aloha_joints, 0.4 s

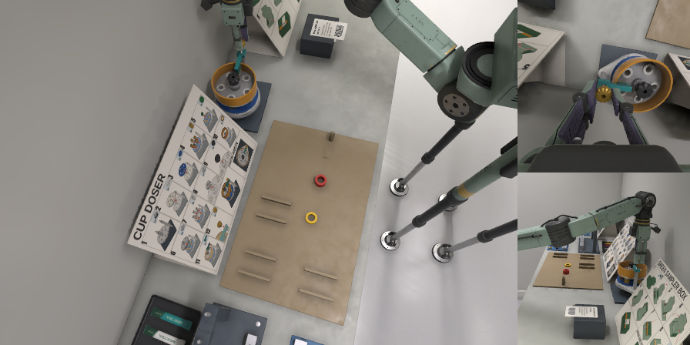R joints 33 107 -78 56 98 -109 -165, 852 -35 212, 0 0 -100, -21 98 0, 25. Torso joints 603. Base. Camera 533 627 961, 17 -35 -92, -95 -30 -7
[0.567, 1.869, -1.359, 0.973, 1.711, -1.906, -2.887, 0.21, 0.603, 0.000, 0.000, 0.000]

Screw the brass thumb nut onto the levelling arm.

[0.563, 1.866, -1.362, 0.967, 1.704, -1.903, -2.897, 0.15, 0.603, 0.000, 0.000, 0.000]
